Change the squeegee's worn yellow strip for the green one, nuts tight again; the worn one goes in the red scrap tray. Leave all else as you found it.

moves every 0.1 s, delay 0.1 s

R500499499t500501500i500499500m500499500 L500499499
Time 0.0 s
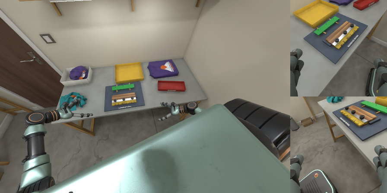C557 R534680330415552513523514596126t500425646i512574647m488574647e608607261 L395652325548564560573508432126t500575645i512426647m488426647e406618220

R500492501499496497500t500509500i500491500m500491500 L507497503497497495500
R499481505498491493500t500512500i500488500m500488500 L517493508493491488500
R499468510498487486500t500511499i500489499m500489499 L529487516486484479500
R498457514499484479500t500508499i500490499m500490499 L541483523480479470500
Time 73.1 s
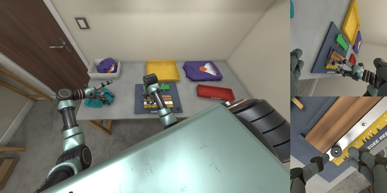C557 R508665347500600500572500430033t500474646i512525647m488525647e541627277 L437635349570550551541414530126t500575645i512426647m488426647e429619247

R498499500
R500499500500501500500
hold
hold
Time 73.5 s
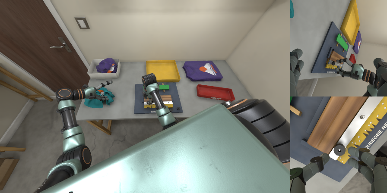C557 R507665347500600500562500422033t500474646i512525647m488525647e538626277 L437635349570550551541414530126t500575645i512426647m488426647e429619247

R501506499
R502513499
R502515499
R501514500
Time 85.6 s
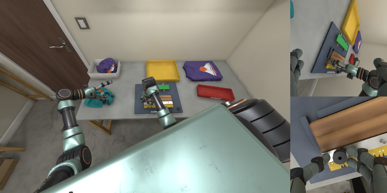C557 R507672347500600500589500455028t500477645i512522646m488522647e540627276 L437635349570550551541414530126t500575645i512426647m488426647e429619247

R501499500500548500500t500504500i500496500m500495500
R501500500500525500500t500504500i500496500m500496500
Rt500503499i500498500m500497499
R500499499t500516493i500489496m500487495
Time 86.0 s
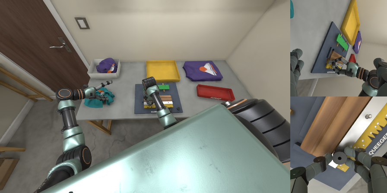C557 R507672348500600500562500421020t500481645i512518646m488518647e540627276 L437635349570550551541414530126t500575645i512426647m488426647e429619247

R500499499500489500500t500528485i500478490m500476489
R500499499500467500500t500534480i500474487m500472486
R500498498500450500500t500533480i500474487m500472486
R500498498500444500500t500534480i500473487m500471486
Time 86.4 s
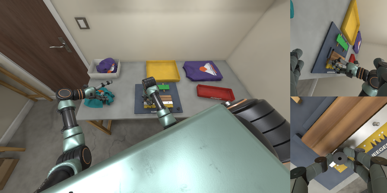C557 R507673347500600500584500445016t500483644i512516645m488516646e540627276 L437635349570550551541414530126t500575645i512426647m488426647e429619247

R500498498500443500500
R501498498500441501500i500472487
R501498498500443501500t500531482i500474488m500475488
R501498498500442500500t500528485i500477490m500478490
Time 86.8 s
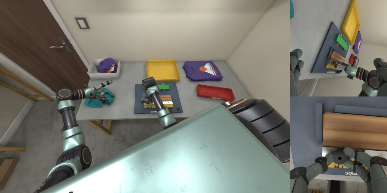C557 R507673347500600500597500526015t500483644i512517645m488515646e540627276 L437635349570550551541414530126t500575645i512426647m488426647e429619247

R500498499500442500500t500524488i500480492m500482492
R500498499500443501500
R501498499500442501500m500481492
R502498498500442500500
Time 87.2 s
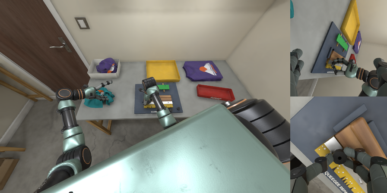C557 R507672347500600500533500594016t500483644i512517646m488515646e540627275 L437635349570550551541414530126t500575645i512426647m488426647e429619247

R502498499500443500500
R501498499500443500500
R501498499500443500500
R501498499500443500500
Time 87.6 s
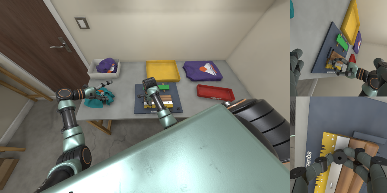C557 R508672347500600500461500592016t500483644i512517646m488515646e541627275 L437635349570550551541414530126t500575645i512426647m488426647e429619247

R501498499500442500500t500523489m500481492
R501498499500443500500
R501498499500443500500t500525488i500478491m500480491
R501498499500442499500t500529484i500475488m500476489
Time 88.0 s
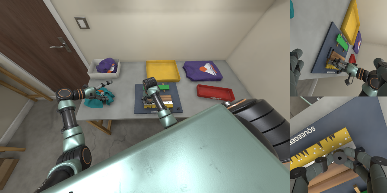C557 R508672347500600500405500531016t500483644i512517646m488515646e541627275 L437635348570550551541414530126t500575645i512426647m488426647e429619247

R501498499500442499500t500532481i500472486m500474487
R500498499500442500500t500531482i500473487
R500498499500442500500
R500498499500443500500m500475488
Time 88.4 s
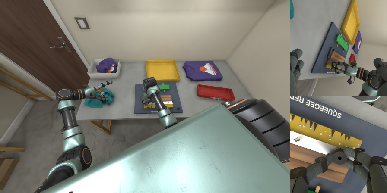C557 R508672347500600500420500440015t500483644i512517646m488515646e541627275 L437635348570550551541414530126t500575645i512426647m488426647e429619247

R500498499500442499500
R500498499500443499500t500521490i500482493m500483493
R500498499500442500500t500505498i500495499m500496499
R500498499500448500500t500499500i500501500m500501500
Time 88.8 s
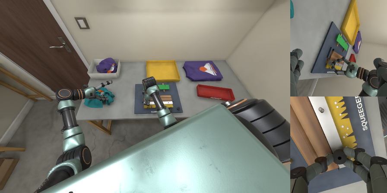C557 R507672347500600500493500400017t500482644i512517646m488515646e540627276 L437635349570550551541414530126t500575645i512426647m488426647e429619247

R500498499501468500500t500498500i500502500m500502500
R501499499501495500500t500498500i500503500m500503500
R501499499500524500500t500498500
R501499499500546500500
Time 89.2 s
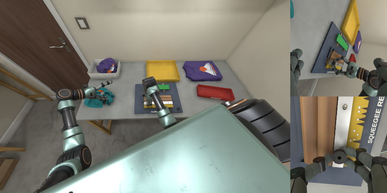C557 R507672348500600500513500401022t500480645i512520646m488518646e540627276 L437635349570550551541414530126t500575645i512426647m488426647e429619247

R502499499500556500500
R502499499500556500500t500501500
R501499499500557500500t500499500i500501500m500503500
R501500498500558500500t500498501i500502500
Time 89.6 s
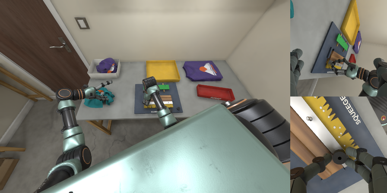C557 R508672348500600500429500430024t500479645i512521646m488520647e541627276 L437635349570550551541414530126t500575645i512426647m488426647e429619247

R501500498500556500500m500503500
R501499498500557500500
R500498498500558500500t500499500
R500499498500557500500t500499500
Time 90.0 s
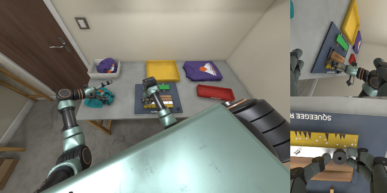C557 R508672347500600500400500507028t500477645i512523646m488523647e541627276 L437635349570550551541414530126t500575645i512426647m488426647e429619247

R500499499501557500500
R500499499501557500500
R500499498500557500500
R500499498500557501500
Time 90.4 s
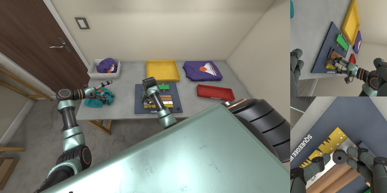C557 R508672347500600500440500580029t500476645i512523646m488523647e540627275 L437635349570550551541414530126t500575645i512426647m488426647e429619247

R499499499500558500500
R499499499500558500500
R499499500500557500500
R500499499500558500500
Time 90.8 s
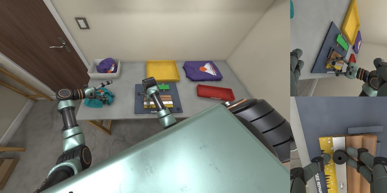C557 R507672347500600500510500600029t500476645i512523646m488523647e540627275 L437635349570550551541414530126t500575645i512426647m488426647e429619247

R500499500500558500500
R500499500501558500500
R500499500501557500500t500505500i500496500m500495500
R500499499500557500500
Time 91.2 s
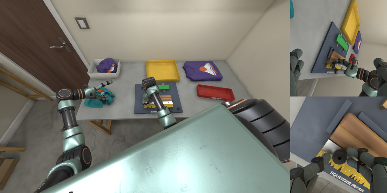C557 R507672347500600500587500549027t500477645i512522646m488522647e540627275 L437635349570550551541414530126t500575645i512426647m488426647e429619247

R500499500500553500500t500505500i500496500m500495500
R500499500500534500500t500504500i500495500m500496500
R500500500500513500500t500507497i500495498m500495498
Rt500521490i500485494m500483493
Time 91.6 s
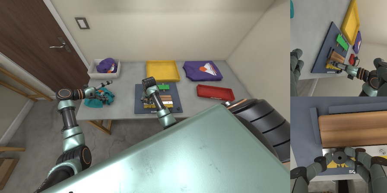C557 R507672347500600500600500499019t500482646i512518646m488518647e540627276 L437635349570550551541414530126t500575645i512426647m488426647e429619247

Rt500532482i500476489m500474488
R501499499500496500500
R501498498500476500500t500532481i500476489m500473487
R501498498500454500500t500531482
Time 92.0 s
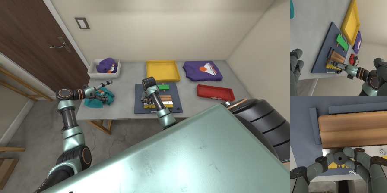C557 R507672347500600500599500513015t500484644i512516645m488517646e540627276 L437635349570550551541414530126t500575645i512426647m488426647e429619247

R501498498500444500500t500529484i500479491m500475489
R501498498500442501500t500523488i500483493m500479491
R501498498500443501500t500521490i500485494m500481492
R502498499500443500500t500523489i500484494m500480492
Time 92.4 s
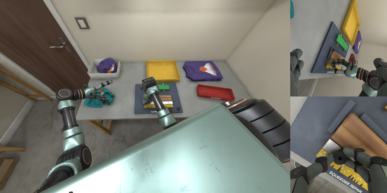C557 R507672347500600500557500582016t500484644i512516645m488517646e540627275 L437635349570550551541414530126t500575645i512426647m488426647e429619247

R502498499500442500500
R501498499500442500500t500526486i500481492m500478490
R501498499500443500500t500528485i500479491m500475489
R501498500500442500500
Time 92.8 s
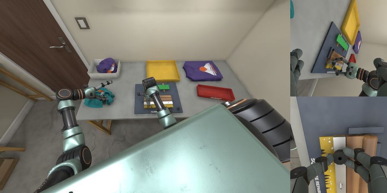C557 R508672347500600500474500597016t500484644i512516646m488517646e540627275 L437635349570550551541414530126t500575645i512426647m488426647e429619247

R501498500500443500500t500529484
R501498500500443500500
R501498500500443500500
R501498500500442500500
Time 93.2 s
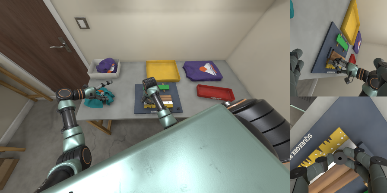C557 R508672347500600500416500554015t500484644i512516646m488517646e540627275 L437635349570550551541414530126t500575645i512426647m488426647e429619247

R500498500500443500500t500528485
R500498500500443500500
R500498500500444500500
R500498500500442500500
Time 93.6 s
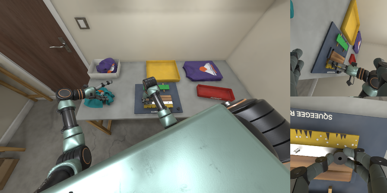C557 R508672347500600500404500471015t500484644i512516646m488517646e541627276 L437635349570550551541414530126t500575645i512426647m488426647e429619247

R500498500500443500500
R499498499500442500500
R499498499500442500500t500521490i500485494m500481493
R499498499500442500500t500508497i500495498m500493498
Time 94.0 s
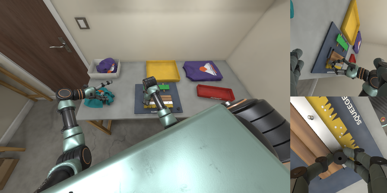C557 R508672348500600500459500409015t500484645i512516646m488517646e541627276 L437635349570550551541414530126t500575645i512426647m488426647e429619247

R499498499501446500500t500499500i500501500m500501500
R500498499501464500500t500498500i500502500m500502500
R501499499500488500500t500497500i500502500m500503500
R501499499500519500500i500502500m500503500
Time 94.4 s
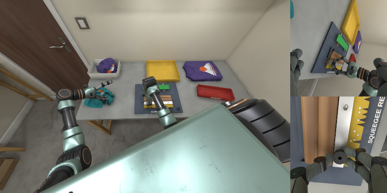C557 R507672348500600500520500402022t500480645i512519646m488520647e540627276 L437635349570550551541414530126t500575645i512426647m488426647e429619247

R501499499500543500500i500502500
R501499498500555500500t500498500i500502500
R502500498500557500500t500498500i500502500m500501500
R501500498500556500500t500498500m500501500
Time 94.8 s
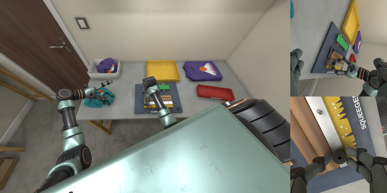C557 R508672347500600500450500414026t500478645i512521646m488522647e541627276 L437635349570550551541414530126t500575645i512426647m488426647e429619247

R501499499500558500500t500498500i500502500
R501499499500557500500
R501499499500558500500
R501499498500557500500
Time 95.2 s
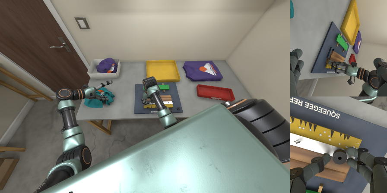C557 R508672347500600500404500471029t500476645i512523646m488523647e541627276 L437635349570550551541414530126t500575645i512426647m488426647e429619247

R500499498500558500500
R500499498500558500500
R500499498500557500500
R500499498500557500500
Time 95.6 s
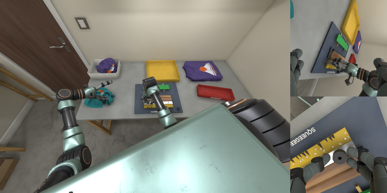C557 R508672347500600500422500562029t500476645i512523646m488523647e541627275 L437635349570550551541414530126t500575645i512426647m488426647e429619247

R500500499500557500500
R500500499500557500500
R499499499500558500500
R499499499500557500500
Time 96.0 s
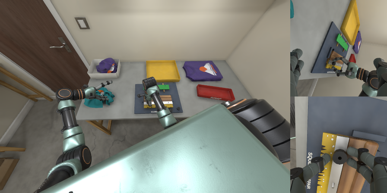C557 R508672347500600500485500599029t500476645i512523646m488523647e540627275 L437635349570550551541414530126t500575645i512426647m488426647e429619247

R499499499501557500500
R500499500501558500500
R500499500500558500500
R500499500500556500500
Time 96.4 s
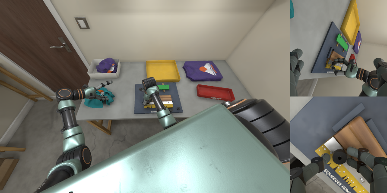C557 R507672347500600500565500576029t500476645i512523646m488523647e540627275 L437635349570550551541414530126t500575645i512426647m488426647e429619247

R500499500500557500500
R500499500500557500500t500502500i500498500m500497500
R500499500500558500500t500504500i500496500m500495500
R501500500501556500500m500495500
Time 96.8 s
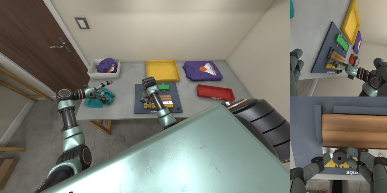C557 R507672347500600500600500502027t500477645i512522646m488521647e540627276 L437635349570550551541414530126t500575645i512426647m488426647e429619247

R501500500501541500500t500504501i500496501m500495500
R501499499500517500500t500504501i500496501
Rt500501500i500499500
Rt500512494i500491496m500490496
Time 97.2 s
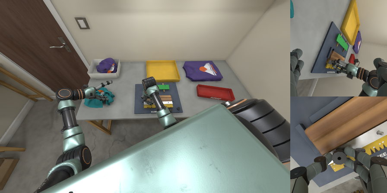C557 R507672347500600500590500456020t500480646i512518647m488517647e540627276 L437635349570550551541414530126t500575645i512426647m488426647e429619247

R500499499500483500500t500521490i500485494m500483493
R500499499500460500500t500519491i500487494m500485493
R500498498500446500500t500519491i500486494m500485494
R500498498500444500500t500520491i500485494m500485494
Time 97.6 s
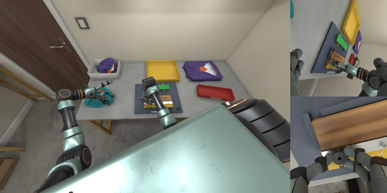C557 R507672347500600500600500493016t500483645i512517646m488515646e540627276 L437635349570550551541414530126t500575645i512426647m488426647e429619247

R501498498500442501500t500522489i500483493m500483492
R501498498500443501500t500523489m500482492
R501498498500443500500
R501498499500443500500
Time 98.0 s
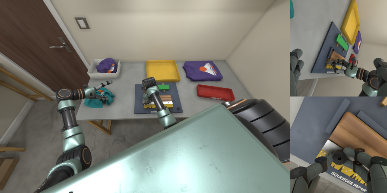C557 R507672347500600500571500570015t500483644i512517646m488515646e540627275 L437635349570550551541414530126t500575645i512426647m488426647e429619247

R501498499500442500500
R501498499500442500500
R501498499500443500500t500523488i500482493
R501498499500443500500
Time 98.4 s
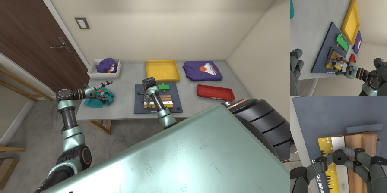C557 R508672347500600500493500600015t500483644i512517646m488515646e540627275 L437635349570550551541414530126t500575645i512426647m488426647e429619247

R501498499500443500500
R501498499500443500500m500481492
R501498500500443500500
R501498500500442500500
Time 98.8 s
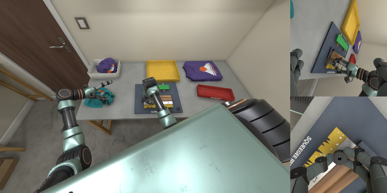C557 R508672347500600500420500560015t500483644i512517646m488515646e540627275 L437635349570550551541414530126t500575645i512426647m488426647e429619247

R501498500500443500500t500525487i500480492m500480491
R501498500500443500500
R500498500500442500500
R500498500500443500500t500526486i500480491m500479490
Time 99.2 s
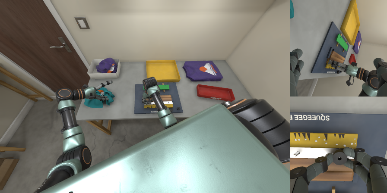C557 R508672347500600500405500470015t500483644i512516646m488515646e541627276 L437635349570550551541414530126t500575645i512426647m488426647e429619247

R500498500500443500500t500525487m500479491
R500498499500443500500t500519491i500485494m500484493
R499498499500443500500i500486495m500485494
R499497499500443500500
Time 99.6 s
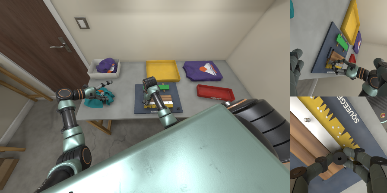C557 R508672348500600500460500408015t500483644i512517646m488515646e541627276 L437635349570550551541414530126t500575645i512426647m488426647e429619247

R500497499501442500500t500521490i500484494m500483493
R500497499501455500500t500525487i500480491m500479491
R500494499500477500500t500527485i500478490m500477489
R500493499
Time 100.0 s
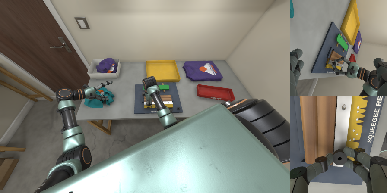C557 R507671348500600500520500402015t500484644i512517646m488515646e540627276 L437635349570550551541414530126t500575645i512426647m488426647e429619247

Rt500524488i500480492m500479491
Rt500518492i500485494m500484493
Rt500519491m500483493
hold
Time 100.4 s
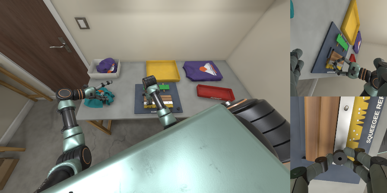C557 R507670348500600500522500402015t500484644i512517646m488515646e540627277 L437635349570550551541414530126t500575645i512426647m488426647e429619247

R503495498500503500500i500484494
R506488496500508500500
R514488492500520500500
R526494487500536500500
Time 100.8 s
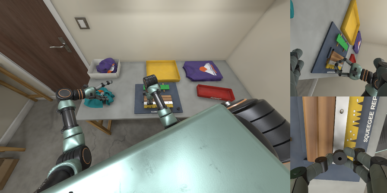C557 R510666346500600500506500400015t500484644i512517646m488515646e543627275 L437635349570550551541414530126t500575645i512426647m488426647e429619247

R534499483500546499500
R537501481500551500500t500521490i500483493m500482492
R537501481500552500500t500524488i500480492m500479491
R535501482500549500500t500526486i500478490m500477489
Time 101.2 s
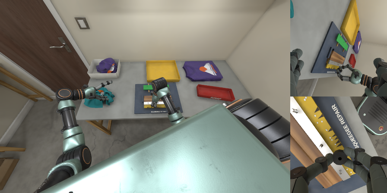C557 R523667340500600500446500416015t500484644i512517646m488515646e555628271 L437635349570550551541414530126t500575645i512426647m488426647e429619247

R532503483500546500500t500527485i500477490m500476489
R527508485499542500500
R520515489499532500500
R511522494500515500500
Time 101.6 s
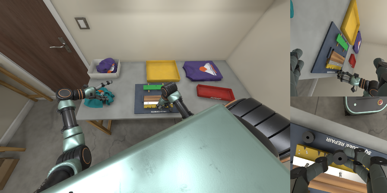C557 R536669333500600500406500466014t500484644i512517646m488515646e575626267 L437635349570550551541414530126t500575645i512426647m488426647e429619248

R504524497t500522489i500481492m500480491
R500518499t500518492i500485494m500483493
R500510499t500510496i500491497m500490497
R500504499t500501500i500499500m500499500
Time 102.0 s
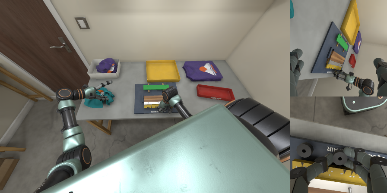C557 R538678332500600500404500473015t500484644i512517646m488515646e577625263 L437635349570550551541414530126t500575645i512426647m488426647e429619248

Rt500499500i500501500m500501500
Rt500499500i500502500m500502500
Rt500498499i500503499m500503499
Rt500495500i500505500m500507500
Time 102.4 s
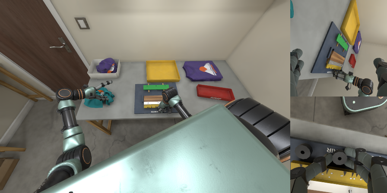C557 R538679332500600500404500473020t500481645i512519646m488517646e577625263 L437635349570550551541414530126t500575645i512426647m488426647e429619248

Rt500493500i500506500m500508500
R500499499500501500500t500495501i500504501
Rm500502501
hold
